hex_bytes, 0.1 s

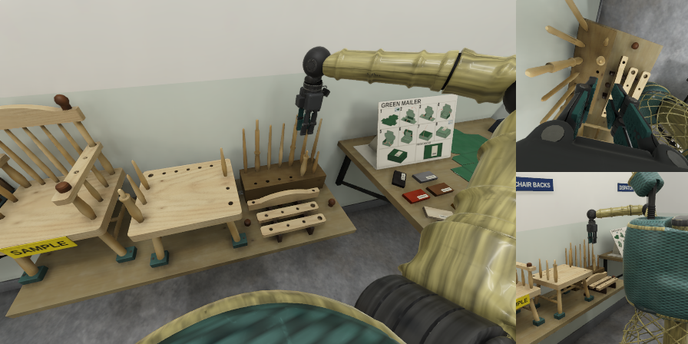R 185 401 685, 0 100 0, 24 0 -97, 27. Base. Head -24 43. Camera 779, 0 68 73, 100 0 0

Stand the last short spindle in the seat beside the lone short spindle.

90A7E389A800800800C26800800800800800
